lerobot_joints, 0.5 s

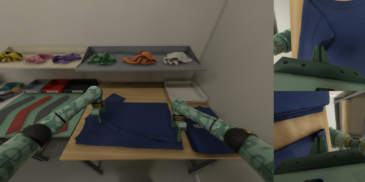R joints 52 30 -66 64 131 -141 -5, 379 -263 36, -65 -1 -76, -76 0 65, 4. L joints 54 29 -52 72 110 -133 -9, 477 243 87, -28 0 -96, 96 0 -28, 4. Torso joints 393. Base. Head 0 40. Camera 133 0 640, 76 0 -64, 0 -100 0
{"right_j1.pos": 51.6, "right_j2.pos": 30.4, "right_j3.pos": -65.6, "right_j4.pos": 63.5, "right_j5.pos": 131.5, "right_j6.pos": -141.0, "right_j7.pos": -4.8, "right_grip.pos": 4, "left_j1.pos": 53.5, "left_j2.pos": 28.6, "left_j3.pos": -52.5, "left_j4.pos": 71.6, "left_j5.pos": 109.5, "left_j6.pos": -132.7, "left_j7.pos": -9.1, "left_grip.pos": 4, "t1.pos": 393.2, "forward.pos": 0.0, "left.pos": 0.0, "turn_left.pos": 0.0, "pan.pos": 0.0, "tilt.pos": 40.1}

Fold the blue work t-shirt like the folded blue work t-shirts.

{"right_j1.pos": 50.7, "right_j2.pos": 32.5, "right_j3.pos": -66.2, "right_j4.pos": 67.8, "right_j5.pos": 132.6, "right_j6.pos": -140.5, "right_j7.pos": -2.9, "right_grip.pos": 0, "left_j1.pos": 53.2, "left_j2.pos": 34.4, "left_j3.pos": -57.0, "left_j4.pos": 81.0, "left_j5.pos": 120.4, "left_j6.pos": -136.2, "left_j7.pos": -0.2, "left_grip.pos": 0, "t1.pos": 393.3, "forward.pos": 0.0, "left.pos": 0.0, "turn_left.pos": 0.0, "pan.pos": -0.1, "tilt.pos": 40.1}
